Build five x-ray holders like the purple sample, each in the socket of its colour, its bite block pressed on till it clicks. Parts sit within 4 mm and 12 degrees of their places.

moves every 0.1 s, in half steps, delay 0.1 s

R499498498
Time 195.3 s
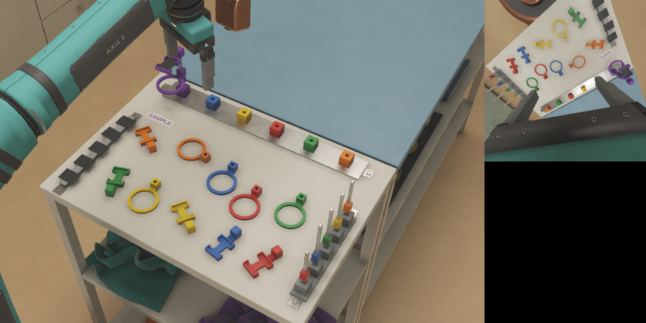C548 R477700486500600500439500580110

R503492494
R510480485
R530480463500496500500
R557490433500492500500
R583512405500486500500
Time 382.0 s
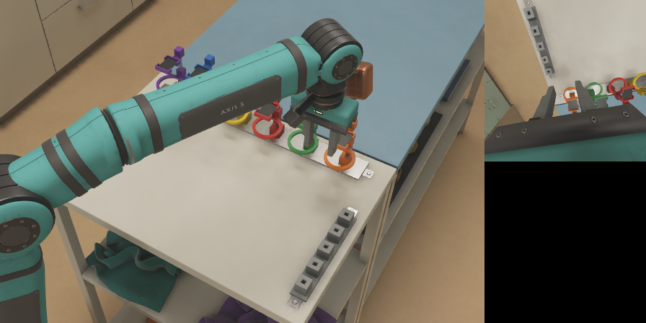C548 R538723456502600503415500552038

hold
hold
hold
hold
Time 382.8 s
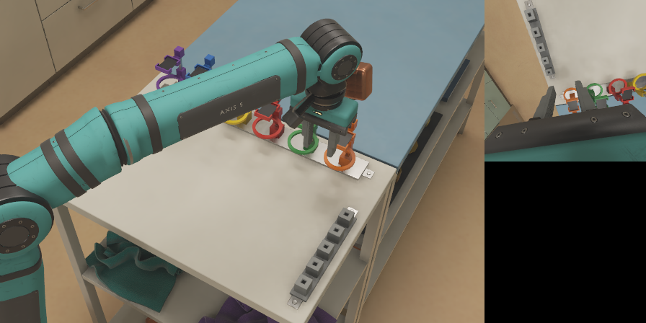C548 R538723456502600503415500552038

done
